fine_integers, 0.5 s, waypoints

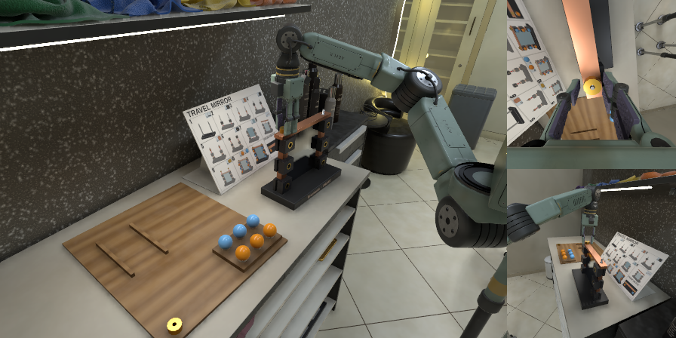R 743 -83 255, -1 0 -100, -95 30 1, 38. Base. Camera 295 705 625, 50 -71 -50, -81 -59 1
74309,-8335,25499,18567,-25206,-92,3834,0,0,0

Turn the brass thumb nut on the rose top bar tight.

74296,-8301,25496,28719,-12442,-134,3838,2,0,1
